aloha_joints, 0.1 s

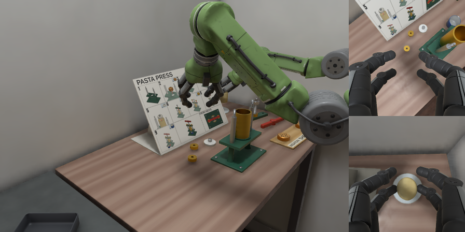R joints 5 26 31 36 21 -56 96, 798 -244 114, 71 1 -71, 2 -100 0, 32, tips 19 -24 146, 18 24 146, -18 26 147, -18 -25 147. L joints 24 -2 57 79 144 156 156, 543 270 259, 38 -34 -86, -67 -74 0, 38, tips 18 27 147, 18 -27 146, -18 -27 146, -18 27 146. Torso joints 742. Base. Camera 80 868 522, 63 -68 -39, -73 -68 0
[0.410, -0.044, 0.998, 1.378, 2.521, 2.721, 2.720, 0.30, 0.018, 0.027, 0.147, 0.018, -0.027, 0.146, -0.018, -0.027, 0.146, -0.018, 0.027, 0.146, 0.093, 0.448, 0.539, 0.635, 0.370, -0.984, 1.677, 0.25, 0.019, -0.024, 0.146, 0.018, 0.024, 0.146, -0.018, 0.026, 0.147, -0.018, -0.025, 0.147, 0.742, 0.000, 0.000, 0.000]

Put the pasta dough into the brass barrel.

[0.411, -0.046, 1.001, 1.379, 2.520, 2.723, 2.719, 0.31, 0.018, 0.027, 0.147, 0.018, -0.027, 0.147, -0.018, -0.027, 0.147, -0.018, 0.027, 0.147, 0.109, 0.363, 0.627, 0.703, 0.467, -1.078, 1.621, 0.26, 0.019, -0.024, 0.147, 0.018, 0.024, 0.146, -0.018, 0.019, 0.145, -0.018, -0.019, 0.145, 0.742, 0.000, 0.000, 0.000]
